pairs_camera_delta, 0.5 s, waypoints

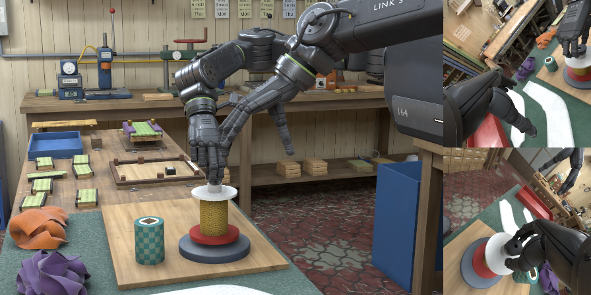R -18 52 1085, 0 97 23, 22 23 -95, 38, tips 12 14 104, 20 65 105, 5 64 105, -8 34 55, -18 33 50. L 55 2 857, 0 97 22, 100 1 -2, 81, tips 13 10 103, 18 -89 104, 3 -90 105, -11 -90 102, -24 -88 86. Base. Camera 459, 0 -97 -22

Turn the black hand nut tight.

R: position x=+1 y=+1 z=-2 rotation rx=-0.9 ry=-28.6 rz=-6.9 grip=-17 thumb thumb_x=+0 thumb_y=+2 thumb_z=+0 index index_x=+0 index_y=-3 index_z=+0 middle middle_x=+1 middle_y=-2 middle_z=+0 ring ring_x=+0 ring_y=+0 ring_z=+2 little little_x=+1 little_y=+0 little_z=+0 | L: position x=+0 y=+0 z=-1 | base forward=+0 left=+0 turn_left=+0.0
